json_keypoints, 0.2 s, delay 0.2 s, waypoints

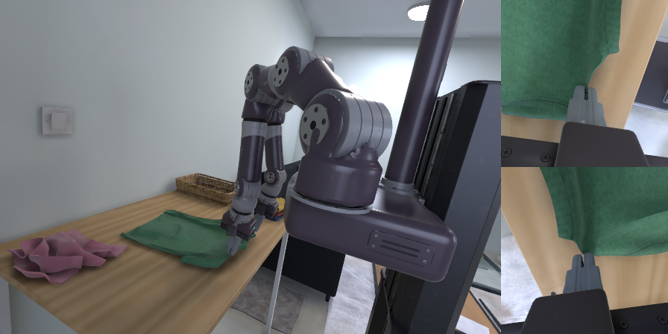R 321 -252 56, 20 -5 -98, 98 1 20, 1. L 318 -49 58, 15 -14 -98, -99 -1 -15, 2. Base. Camera 39 582 463, 37 -91 -19, -90 -40 14
{"right": {"points": [296.6, -245.9, 172.9, 310.6, -252.2, 53.4, 331.6, -251.9, 57.8]}, "left": {"points": [299.9, -31.9, 175.6, 307.2, -49.0, 56.6, 329.1, -48.7, 59.9]}, "base": [0.0, 0.0, 0.000]}

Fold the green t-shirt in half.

{"right": {"points": [280.4, -246.8, 147.3, 293.8, -252.8, 27.6, 315.9, -252.6, 32.2]}, "left": {"points": [283.2, -31.9, 150.3, 291.0, -49.6, 31.3, 313.7, -49.3, 35.0]}, "base": [-0.2, 0.0, 0.000]}
